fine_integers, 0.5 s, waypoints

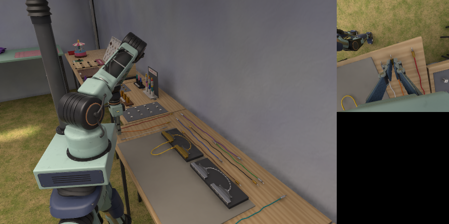R 51 504 41, 0 0 -100, -35 94 0, 8. Base. Camera 254 -689 791, 7 88 -47, 100 -8 -1
5061,50421,4071,-5615,30872,-48,801,0,0,0

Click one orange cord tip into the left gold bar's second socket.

14443,54663,13071,7029,30563,-157,29,-1,0,0
